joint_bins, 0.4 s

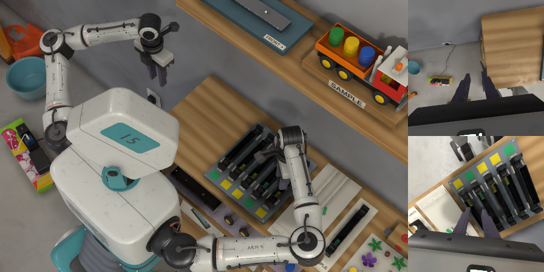R joints 102 49 -95 101 99 -92 -90, 464 -235 75, 0 1 -100, 61 79 0, 34. L joints 101 56 -82 104 100 -105 -129, 438 281 132, 0 -1 -100, 3 -100 1, 35. Torso joints 247. Base. Camera -254 -656 1734, 35 37 -86, 70 -71 -2

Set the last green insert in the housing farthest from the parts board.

130 153 123 101 122 123 176 68 128 128 128 128 128 128 128 69 128 128 128 128
